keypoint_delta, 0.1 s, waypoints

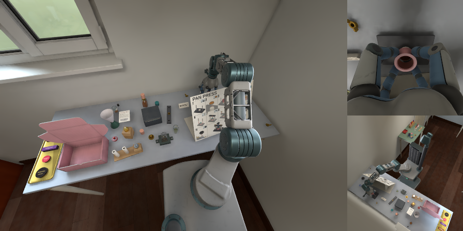R 256 685 695, 0 100 0, 85 0 -53, 46, tips 0 -32 157, 33 0 157, 0 34 157, -32 0 157. Base. Head -6 54. Camera 1555, 0 81 58, 100 0 0

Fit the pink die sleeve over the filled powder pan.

R500522501513501490488500505t500510497i485501495m500485495r515501494 B500500500 E500499
